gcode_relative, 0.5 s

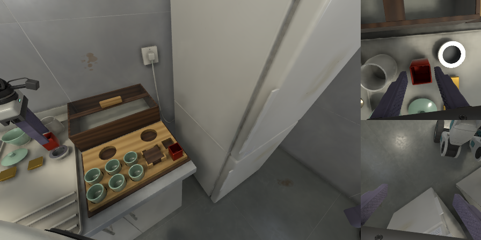R 270 -320 1000, 0 0 -100, 0 100 0, 128. L 357 603 869, 0 0 -100, -66 -75 0, 53. Base. Camera 150 19 1273, 70 17 -69, 23 -97 0

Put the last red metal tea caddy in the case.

T2 G91 G1 X-0.6 Y-0.1 Z-16.3 A0.0 B0.2 C0.0 S28.9
